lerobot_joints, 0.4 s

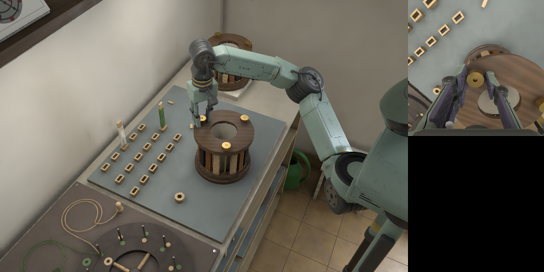R joints 42 111 -68 84 -69 112 -103, 730 34 1062, 0 1 -100, -46 -89 -1, 31. Torso joints 600. Base. Camera 182 762 1916, 42 -56 -72, -80 -59 0
{"j1.pos": 42.1, "j2.pos": 111.1, "j3.pos": -68.4, "j4.pos": 83.9, "j5.pos": -69.4, "j6.pos": 112.0, "j7.pos": -102.5, "grip.pos": 26, "t1.pos": 599.7, "forward.pos": 0.0, "left.pos": 0.0, "turn_left.pos": 0.0}

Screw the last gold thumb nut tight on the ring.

{"j1.pos": 41.0, "j2.pos": 109.1, "j3.pos": -66.5, "j4.pos": 83.6, "j5.pos": -71.9, "j6.pos": 114.2, "j7.pos": -156.7, "grip.pos": 26, "t1.pos": 599.7, "forward.pos": -0.2, "left.pos": -0.1, "turn_left.pos": 0.0}
